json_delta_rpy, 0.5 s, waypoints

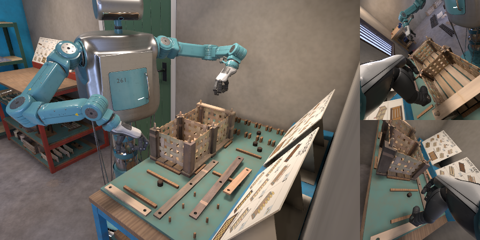R 462 -170 171, 0 0 -100, 45 89 0, 26, tips 16 19 107, 16 77 108, 6 43 74. L 401 351 280, 0 0 -100, -24 97 0, 25, tips 17 -19 107, 17 -75 107, 6 -43 74. Base. Camera 1148 -482 655, -71 56 -43, 61 79 2

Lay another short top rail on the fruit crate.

{"right": {"position": {"x": -15.3, "y": -66.3, "z": -92.7}, "rotation": {"roll": 0.1, "pitch": 0.1, "yaw": 35.8}, "grip": 0.27, "thumb": {"thumb_x": 0.1, "thumb_y": -0.3, "thumb_z": -0.5}, "index": {"index_x": 0.5, "index_y": -2.7, "index_z": -1.5}, "middle": {"middle_x": 0.0, "middle_y": 0.2, "middle_z": 0.0}}, "left": {"position": {"x": 0.1, "y": 0.0, "z": 0.0}, "thumb": {"thumb_x": -0.1, "thumb_y": 0.2, "thumb_z": 0.0}, "index": {"index_x": 0.0, "index_y": -0.1, "index_z": -0.1}, "middle": {"middle_x": 0.0, "middle_y": 0.1, "middle_z": -0.6}}}
